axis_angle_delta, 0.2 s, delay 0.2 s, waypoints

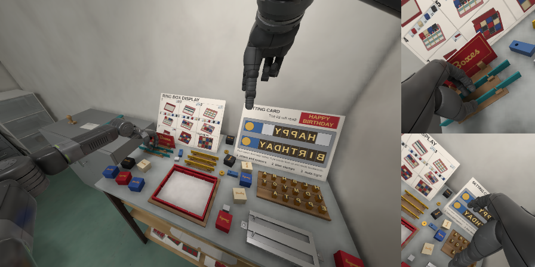R 437 -2 439, 0 -1 -100, 100 0 0, 96, tips 15 -12 123, 24 105 124, 6 106 125, -10 40 66, -21 39 59. L 595 435 59, 5 -1 -100, -98 18 -5, 14, tips 15 -32 124, 23 -61 126, 6 -61 125, -10 -40 66, -22 -39 60. Base. Head 15 31. Camera 116 26 544, 79 22 -58, 26 -97 -2

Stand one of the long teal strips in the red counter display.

right position: 0.0 0.0 0.0; rotation: 0.79 0.61 -0.07 0.3; thumb: 0.0 0.0 0.0; index: -0.1 0.0 0.0; middle: 0.0 0.0 0.0; ring: 0.0 -0.1 0.1; little: 0.0 0.0 0.0
left position: 0.4 0.4 -2.5; gripper: 1.4; thumb: 0.0 0.0 0.0; index: 0.0 0.0 0.0; middle: 0.0 0.0 0.0; ring: 0.0 0.0 0.0; little: 0.0 0.0 0.0
head: -0.7 0.1
